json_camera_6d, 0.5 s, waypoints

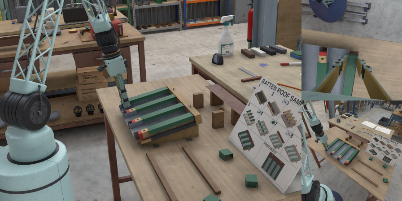R -128 2 1948, 23 88 42, -27 -36 89, 36. Base. Camera 816, -6 -92 -38
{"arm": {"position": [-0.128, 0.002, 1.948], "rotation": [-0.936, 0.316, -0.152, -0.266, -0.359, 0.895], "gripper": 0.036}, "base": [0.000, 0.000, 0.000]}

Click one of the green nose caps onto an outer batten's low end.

{"arm": {"position": [-0.127, 0.003, 1.949], "rotation": [-0.935, 0.321, -0.150, -0.266, -0.355, 0.896], "gripper": 0.054}, "base": [0.000, 0.000, 0.000]}
